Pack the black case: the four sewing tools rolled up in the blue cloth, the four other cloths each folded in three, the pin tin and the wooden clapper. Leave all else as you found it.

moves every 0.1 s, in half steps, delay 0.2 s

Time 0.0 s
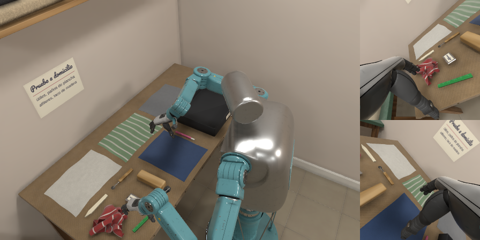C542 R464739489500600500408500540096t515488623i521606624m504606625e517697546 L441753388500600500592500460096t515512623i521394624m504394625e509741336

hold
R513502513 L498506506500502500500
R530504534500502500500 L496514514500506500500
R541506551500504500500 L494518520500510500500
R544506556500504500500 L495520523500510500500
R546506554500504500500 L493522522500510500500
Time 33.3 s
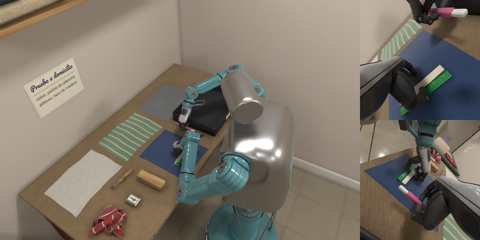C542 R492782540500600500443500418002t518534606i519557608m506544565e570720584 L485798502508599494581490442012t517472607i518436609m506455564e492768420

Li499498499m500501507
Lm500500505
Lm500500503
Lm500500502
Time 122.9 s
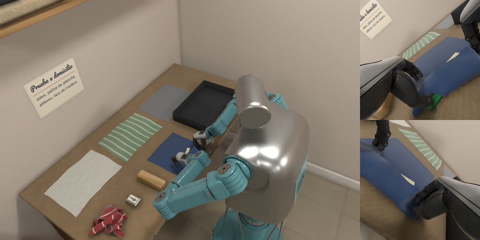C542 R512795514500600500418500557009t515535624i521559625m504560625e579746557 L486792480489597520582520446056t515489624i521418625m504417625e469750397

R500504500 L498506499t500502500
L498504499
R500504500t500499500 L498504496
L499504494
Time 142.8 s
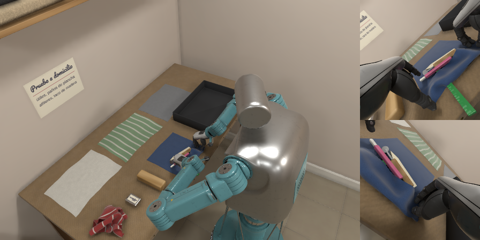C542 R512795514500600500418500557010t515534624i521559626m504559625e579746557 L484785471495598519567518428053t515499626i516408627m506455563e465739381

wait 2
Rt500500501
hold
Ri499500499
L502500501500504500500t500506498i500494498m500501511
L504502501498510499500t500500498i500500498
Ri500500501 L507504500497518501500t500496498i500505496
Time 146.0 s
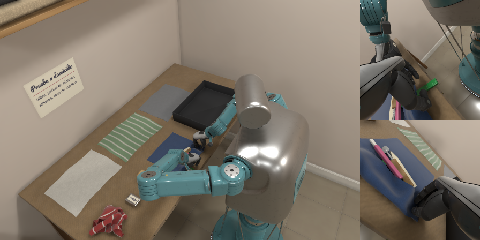C542 R512795514500600500418500557010t515534624i521560625m504559626e579746557 L501792472500600500432500427020t517478607i517429607m506456574e457713396

hold
hold
Rm500501500
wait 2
Rm499501500 L500506500500502500500
L500514500500504500500
L500522500500506500500
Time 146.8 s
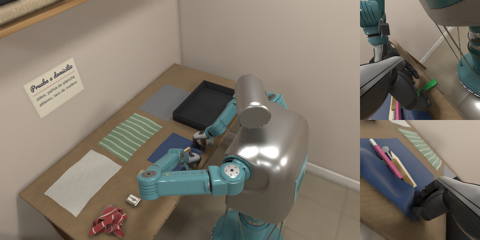C542 R512795514500600500418500557010t515534624i521560625m504559625e579746557 L501792472500600500430500428020t517478607i517429607m506456574e457713397

Ri500499500 L500526500500506500500
L498526499500506500500
L498526499500508500500
L498520499
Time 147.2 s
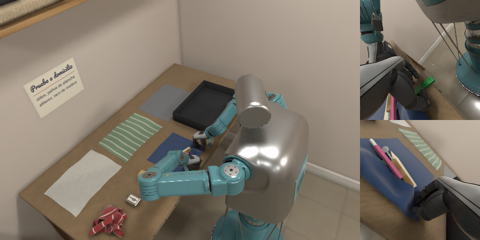C542 R512795514500600500418500557010t515534624i521559625m504560625e579746557 L501797472500600500428500431020t517478607i517429607m506456574e457716398

Rm501500500 L500514500500504500500
Ri499500500 L500508500
hold
Lt500499500i500501501
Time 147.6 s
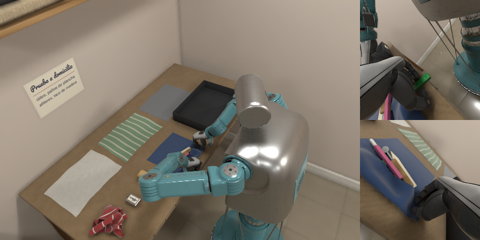C542 R512795514500600500418500557010t515534624i521559625m504560625e579746557 L501800472500600500425500434020t517478607i517429607m506456574e457719399

Lt501496500i501504501
Lt501496500
Ri501500500 Lt501496500i501505500
Li500505500
Lt500498500i500505500
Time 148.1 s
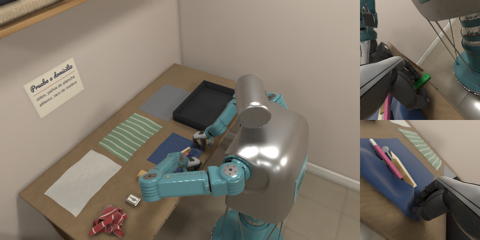C542 R512795514500600500418500557010t515534624i520559625m505560625e579746557 L501800472500600500425500434015t517474607i518433608m506456574e457719399

Ri500501500 Lt500498500i500505501
Rm499499501 Lt500497500i500505501
Lt500496500i500505500
Lt500496500i501505500
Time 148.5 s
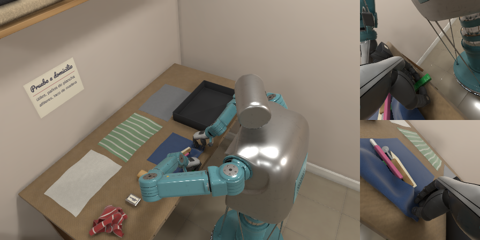C542 R512795514500600500418500557010t515534624i521559625m504560625e579746557 L501800472500600500425500434009t517471607i518439608m506456574e457719399

Lt500501499i500501499
Lt500499498i500502498m500500499
Rm500501500 Lt501498498i501503498m500500497
Lt501497499
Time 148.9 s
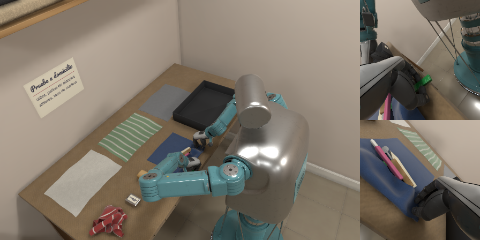C542 R512795514500600500418500557010t515534624i521560625m504559626e579746557 L501800472500600500425500434006t517470607i518441608m506456574e457719399

Rm500501499 L500500500m500500497
Lm500500497
Rm501501500 Li500504499m500500497
Lm500500497
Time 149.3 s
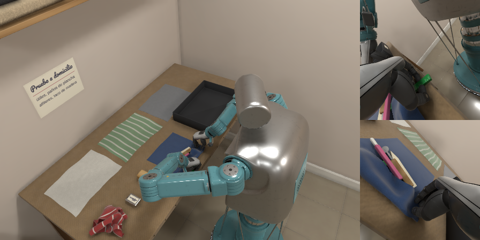C542 R512795514500600500418500557010t515534624i521560625m504559625e579746557 L501800472500600500425500434004t518468606i519441607m506456571e457720399

hold
Ri500499500 Lm500500497
Rm499500500
hold
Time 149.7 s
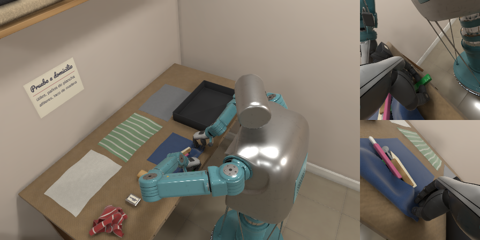C542 R512795514500600500418500557010t515534624i521560625m505560625e579746557 L501800472500600500425500434004t518468606i518441608m507456567e457719399

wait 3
Rm500499501
hold
hold
Rm501500500
hold
Lt499498499i501505498m500499499
R500502500m500501500 L501502498t499497498i501506497m500499498
R500504500 L503500495
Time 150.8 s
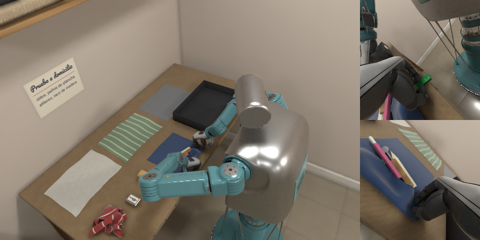C542 R512795514500600500418500557010t515534624i521559625m504559626e579746557 L501800472500600500425500434004t518468606i518441608m507456565e457719399

L508500491t499497498
Ri500501500 L508500491e498490499
Rt500500501 L508500491
L509500489
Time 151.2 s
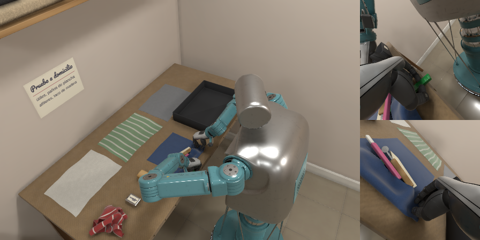C542 R512795514500600500418500557010t515534624i521559625m504559625e579746557 L502800470500600500425500434004t518467606i518441608m507455563e457719398

Rm500502500 L511500488
L511500488
L509500489
L509498489
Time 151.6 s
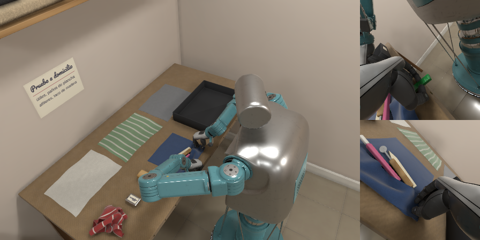C542 R512795514500600500418500557010t515535625i521559625m504559625e579746557 L504800468500600500425500434004t518467606i518441608m507455563e457718398

Rm499500501 L509498489
L509500489
L508500491
L506500492
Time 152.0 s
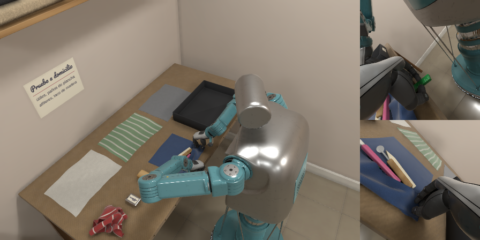C542 R512795514500600500418500557010t515535625i521559625m504560625e579746557 L506800466500600500425500434004t517467606i518441608m507455563e457718397

Rt500499500 L504500493
L503500495
Rm501501500
hold
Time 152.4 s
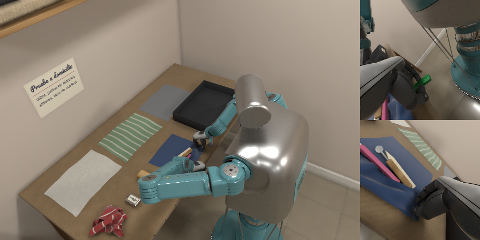C542 R512795514500600500418500557010t515535625i521559625m504559625e579746557 L507800464500600500425500434004t517467606i518441608m507455563e457718395

hold
hold
L500500500
Lt500499500i501507496m500500499
hold
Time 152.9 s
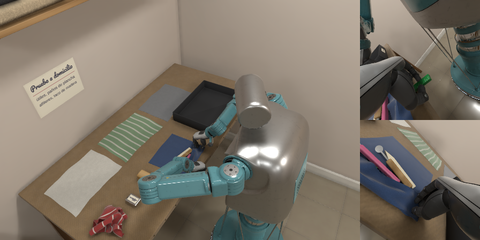C542 R512795514500600500418500557010t515535624i521559625m504560625e579746557 L507800464500600500425500434004t517467606i518441608m507455563e457718395

hold
hold
Rm499500501
hold
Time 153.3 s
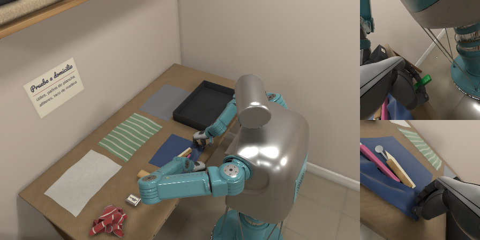C542 R512795514500600500418500557010t515535624i521559625m504560625e579746557 L507800464500600500425500434004t517467607i518441608m507455562e457718395

hold
Rt500499500
hold
hold
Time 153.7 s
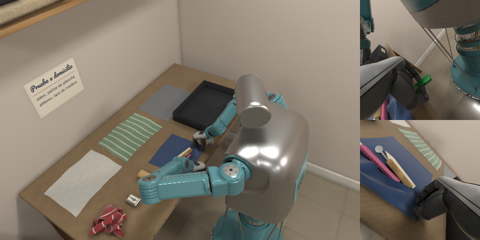C542 R512795514500600500418500557010t515534624i521559625m504559625e579746557 L507800464500600500425500434004t517467607i518441608m507455562e457718395

Rt500499500
Rm501501500
hold
hold
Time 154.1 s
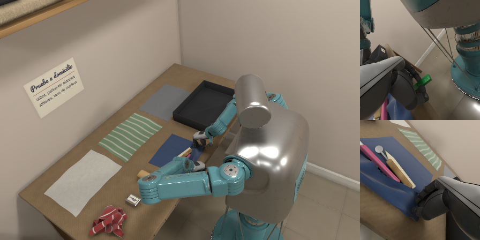C542 R512795514500600500418500557010t515534624i521559625m504559625e579746557 L507800464500600500425500434004t517467607i518441608m507455562e457718395

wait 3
Rm499502500
Rm499502501
hold
Rm500501501
hold
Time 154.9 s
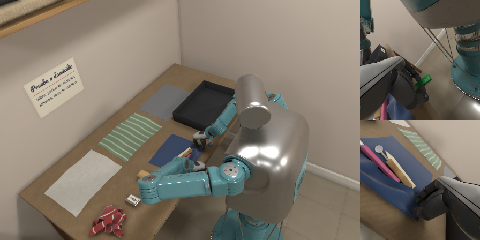C542 R512795514500600500418500557010t515534624i521559625m504560625e579746557 L507800464500600500425500434004t517467607i518441608m507455562e457718395

Ri500500501
hold
Rm500501501
hold
Ri500500499
Rt500500501
Rt500501500
Ri500501500
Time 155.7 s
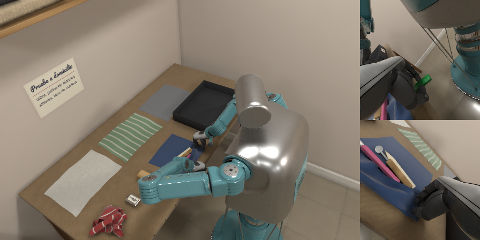C542 R512795514500600500418500557010t515534624i521559626m504559626e579746557 L507800464500600500425500434004t517467607i518441608m507455562e457718395

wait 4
R500502500m501500500
R500492500t500502500i500499500m500499500
R500478500t500506498i500497499m500498499 Li501508495
R500468500t500506498i500496499m500497499
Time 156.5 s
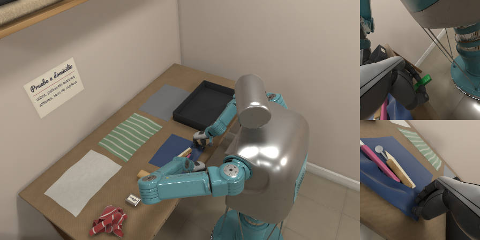C542 R512795514500600500418500557010t515535624i521559625m504559625e579746557 L507800464500600500425500434004t517467607i518441608m507455562e457718395

R500464500t500504499i500498499
R500468500t500497502i500501501m500499501
R500476500t500499502i500499501m500496501
R500486500500498500500t500501501i500498501
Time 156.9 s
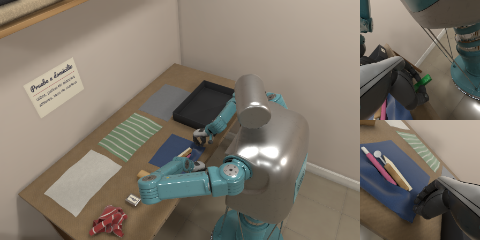C542 R512790514500600500418500557001t515540623i521556624m504557625e578744558 L507800464500600500425500434004t518468607i518441608m507455562e457718395

R498494499500494500500t500505500i500495500m500495500
R499496497500488500500i500495500
R501498496500484500500t500504499i500498499m500498499
R499498494500480500500t501507497i500495498m500497498
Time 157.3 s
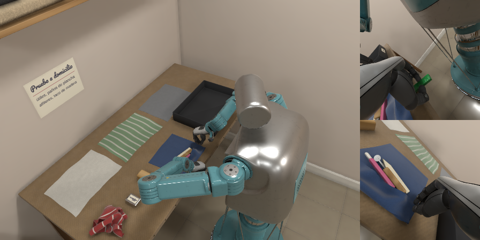C542 R512786514500600500417500555000t515540625i521555626m504553626e577742558 L507800464500600500425500434004t518468607i518441608m507455562e457718395

R499498494500476500500t501507498e511482512
R499498494500470500500t500504499i500497499m500498500
R498498492500468500500m500499500
R498498489499466502500
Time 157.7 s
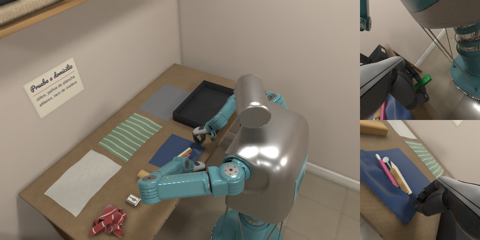C542 R512786513500600500410500543000t515543624i522553625m504550625e579740560 L507800464500600500425500434004t518468607i518441608m507455562e457718395

R498500489499464502500
R497500491500462500500
R498500489498462499500
R496498488498462499500
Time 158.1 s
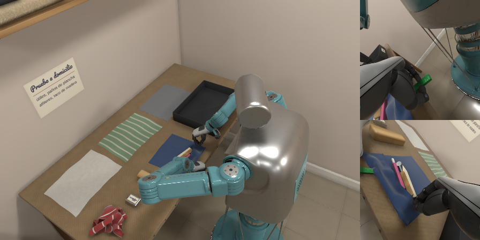C542 R511785511499600500402499519000t515543624i522553625m504550625e583737563 L507800464500600500425500434004t518468607i518441608m507455562e457718395

R496498488500462500500e503478509
R496500488500464500500e500478507
R497500486500466500500e498482506
R496500485500468500500
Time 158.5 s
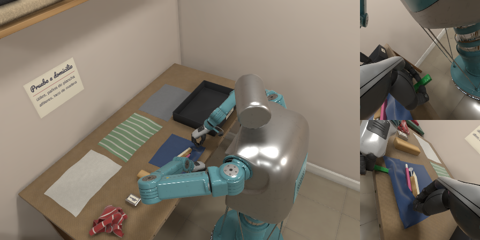C542 R511785508500600500400500491000t515543624i522553625m504550625e585733565 L507800464500600500425500434004t518468607i518441608m507455562e457718395

R496500485500470500500
R492500483498470499500
R491500477498472499500
R488502471499470502500
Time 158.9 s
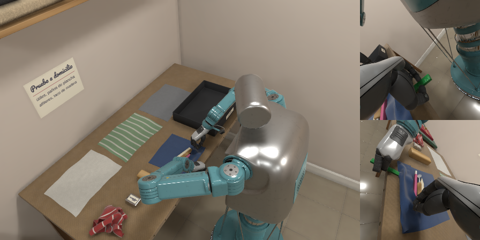C542 R510785505500600501405500467000t515543624i522553625m504550625e583730565 L507800464500600500425500434004t518468607i518441608m507455562e457718395

R484504466500470500500
R482504462500470500500
R481504461500470500500
R482508459500470500500
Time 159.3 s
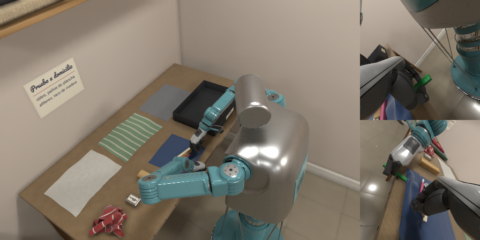C542 R507786499500600500415500448000t515543624i522553625m504550625e578729564 L507800464500600500425500434004t518468607i518441608m507455562e457718395

R481508461500474500500
R483506465500478500500e460494481
R485506468500480500500
R489508476500486500500
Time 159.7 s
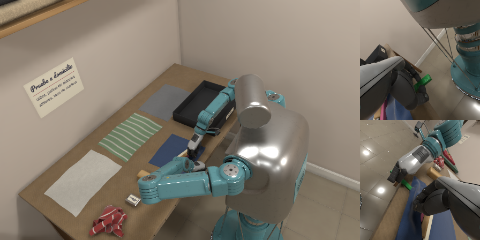C542 R503787491500600500428500431000t515543624i522553625m504550625e569728560 L507800464500600500425500434004t518468607i518441608m507455562e457718395

R494510484499492502500
R498510492
R501510496500498500500
R499512497
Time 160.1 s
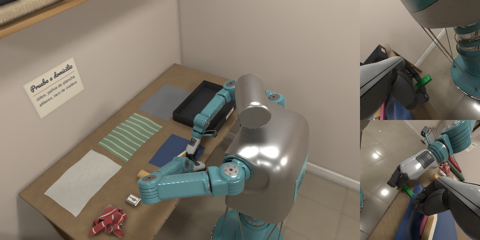C542 R501789486500600500436500423000t515543624i522553625m504550625e563728557 L507800464500600500425500434004t518468607i518441608m507455562e457718395

R499516497
R501516498
R500516500
R500516500t501505498i499497499m500498499
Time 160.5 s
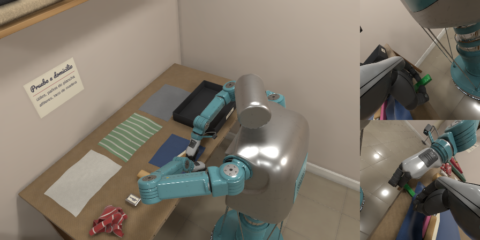C542 R500791485500600500437500423000t515543624i522553625m504550625e562730556 L507800464500600500425500434004t518468607i518441608m507455562e457718395

R500516500t501506498i499496499
R500512500
R500508500
hold
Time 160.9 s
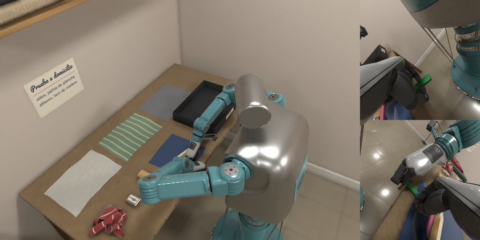C542 R501795485500600500436500423000t515543624i521553625m504550625e563732556 L507800464500600500425500434004t518468607i518441608m507455562e457718395

hold
hold
L504500498
L506500494
L507500493
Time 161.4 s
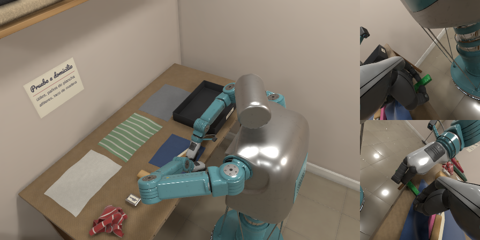C542 R500795485499600500436500423000t515543624i521552625m504550625e563732556 L507800464500600500425500434004t518468607i518441608m507455562e457718395

L506500492
L508500491
L509498489
L509498489
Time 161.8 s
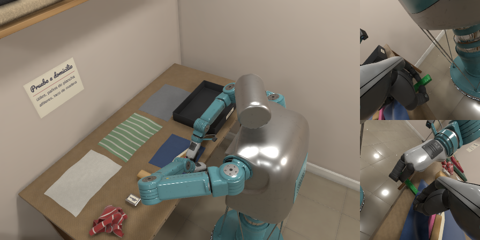C542 R501795485499600500436500423000t515544624i521552625m504550625e563732556 L509800463500600500425500434004t518468607i518441608m507455562e457718394

L511500488
L512500486
L511500488
L511500488
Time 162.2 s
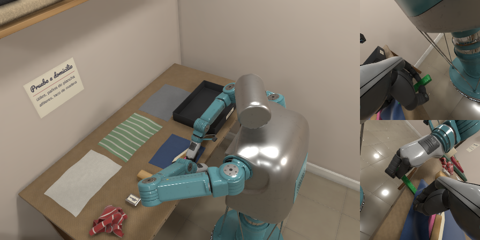C542 R501795485500600500436500423000t515544624i521552625m504550625e563732556 L511800460500600500425500434004t517468607i518441608m507455562e457718393

L512500486
L512500486
R500502500 L512500486
L512500486
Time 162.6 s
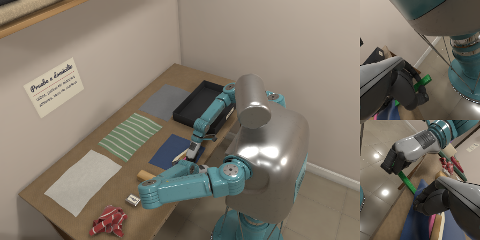C542 R501795485500600500436500423000t515544624i521552625m504550625e563732556 L513800457500600500425500434004t517468607i518441608m507455562e457719391

L511500488e501500496
L511498488
L509498489
L509500489
